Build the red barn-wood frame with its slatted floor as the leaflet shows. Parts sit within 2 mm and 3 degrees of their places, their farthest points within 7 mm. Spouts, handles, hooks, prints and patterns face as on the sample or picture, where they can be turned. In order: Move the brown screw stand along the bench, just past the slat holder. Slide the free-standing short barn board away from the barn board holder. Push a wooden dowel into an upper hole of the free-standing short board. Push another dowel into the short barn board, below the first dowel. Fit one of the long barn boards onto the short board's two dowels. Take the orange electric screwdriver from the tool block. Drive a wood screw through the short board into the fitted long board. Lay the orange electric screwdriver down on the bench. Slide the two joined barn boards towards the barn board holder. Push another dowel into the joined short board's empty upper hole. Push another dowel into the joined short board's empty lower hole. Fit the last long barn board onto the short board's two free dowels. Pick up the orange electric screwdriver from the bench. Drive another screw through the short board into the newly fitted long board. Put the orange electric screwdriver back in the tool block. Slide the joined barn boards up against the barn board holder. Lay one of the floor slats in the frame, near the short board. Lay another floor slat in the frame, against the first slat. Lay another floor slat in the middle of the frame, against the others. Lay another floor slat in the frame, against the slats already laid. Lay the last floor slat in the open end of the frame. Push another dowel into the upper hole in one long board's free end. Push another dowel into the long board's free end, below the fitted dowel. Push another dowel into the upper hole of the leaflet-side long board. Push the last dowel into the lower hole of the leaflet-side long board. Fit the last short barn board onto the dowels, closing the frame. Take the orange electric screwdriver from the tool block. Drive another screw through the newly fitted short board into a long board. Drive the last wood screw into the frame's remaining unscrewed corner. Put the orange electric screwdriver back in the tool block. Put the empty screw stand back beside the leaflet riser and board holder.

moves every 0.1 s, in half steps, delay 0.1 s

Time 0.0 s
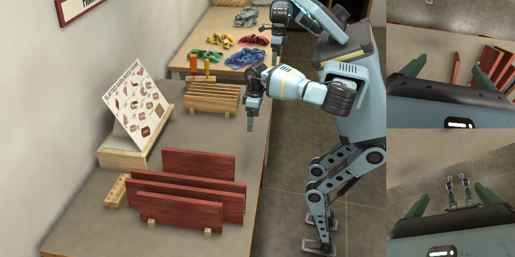C533 R595687682500600499534501594110e623646753 L555710578501600501467501406110e617659533

hold
R500508500e486528500 L500508500e498510498
R498524500500500498500e465574500 L500524500500500498500e493534497
R496540501e455606497 L498540500e491556497
R498544500e458608493 L498546500e493564495
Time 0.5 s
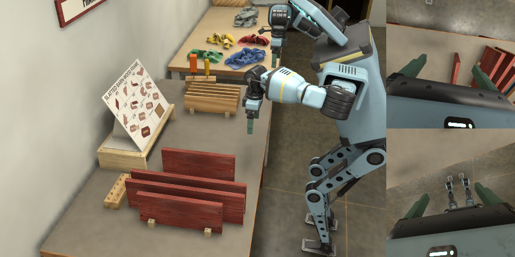C533 R594691683501600499534501594110e620654754 L555714578502600500467501406110e617663532

R502540498e468592491 L500540500e497560494
R504530497500500502500e476576488 L502530500e497552496
R502516500e482554487 L502514500500500502500e498534498
R500502500500500502500e490524491
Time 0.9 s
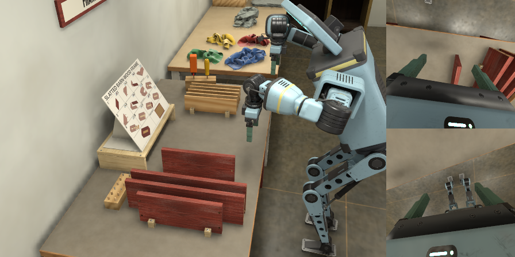C533 R595699682500600499534501594110e612675752 L555723578501600501467501406110e615676532

Re497504496
hold
hold
hold
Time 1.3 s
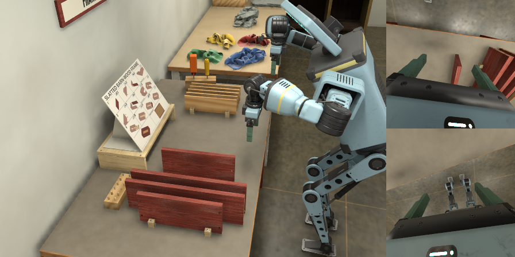C533 R595699683500600499534501594110e611678751 L555722578501600501467501406110e616678531

hold
R502502498498500498500
R505502493495502497500
R509504490495502495500e501502504
R510504486493504493500e503496506
